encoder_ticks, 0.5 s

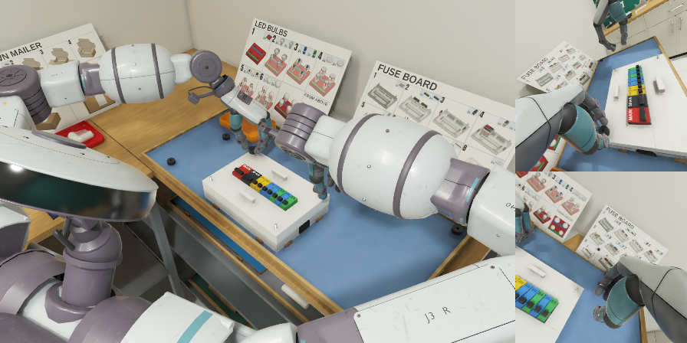R joints 152 55 -104 132 69 -88 95, 646 -182 161, 0 0 -100, 95 -32 0, 22, tips 21 37 153, 34 79 154, 9 79 155. L joints 136 44 -99 94 118 -55 -36, 781 90 106, 1 0 -100, -20 98 -1, 18, tips 21 -37 154, 34 -76 155, 8 -74 155. Torso joints 277. Camera -44 -398 824, 66 38 -65, 46 -89 -6
3775,2671,865,3547,2829,1042,3130,22,21,37,153,34,79,154,9,79,155,3599,2553,922,3123,3385,1417,1639,18,21,-37,154,34,-76,155,8,-74,155,277

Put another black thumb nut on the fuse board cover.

3775,2672,865,3548,2830,1042,3130,23,21,36,153,33,79,155,9,79,155,3723,2655,810,3273,3152,1504,2120,38,21,-28,153,33,-88,154,9,-87,154,276
